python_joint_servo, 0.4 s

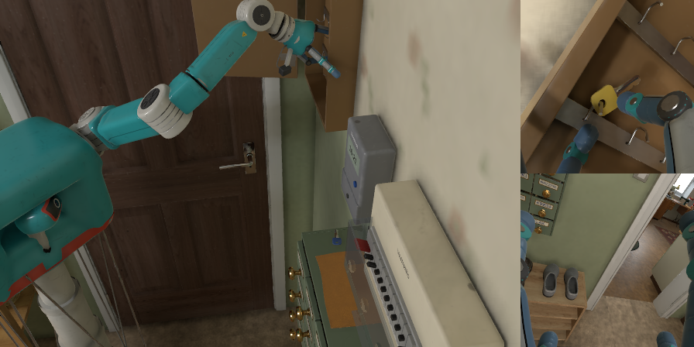R joints -30 45 24 142 82 -34 87, 351 -346 29, 85 49 -17, 42 -84 -34, 126, tips 0 -73 123, 72 0 123, 0 72 123, -72 0 123. L joints 116 23 81 66 93 69 150, 512 653 383, 51 66 -55, -47 -33 -82, 25, tips 0 19 123, 96 0 109, 0 -19 123, -96 0 109. Torso joints 681. Camera 1070 -272 924, -50 57 -65, 78 62 -5
right.servo_j([-0.520, 0.783, 0.427, 2.475, 1.439, -0.598, 1.518])
right.gripper.move(0.126)
right.move_thumb(0.000, -0.073, 0.123)
right.move_index(0.072, 0.000, 0.123)
right.move_middle(0.000, 0.072, 0.123)
right.move_ring(-0.072, 0.000, 0.123)
left.servo_j([2.018, 0.396, 1.408, 1.158, 1.631, 1.210, 2.613])
left.gripper.move(0.025)
left.move_thumb(0.000, 0.019, 0.123)
left.move_index(0.096, 0.000, 0.109)
left.move_middle(0.000, -0.019, 0.123)
left.move_ring(-0.096, 0.000, 0.109)
torso.move(0.681)

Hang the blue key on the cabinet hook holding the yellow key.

right.servo_j([-0.520, 0.783, 0.427, 2.474, 1.441, -0.597, 1.517])
left.servo_j([2.039, 0.331, 1.393, 1.265, 1.623, 1.236, 2.565])
left.move_thumb(0.000, 0.019, 0.124)
left.move_index(0.096, 0.000, 0.108)
left.move_middle(0.000, -0.020, 0.123)
left.move_ring(-0.096, 0.000, 0.108)
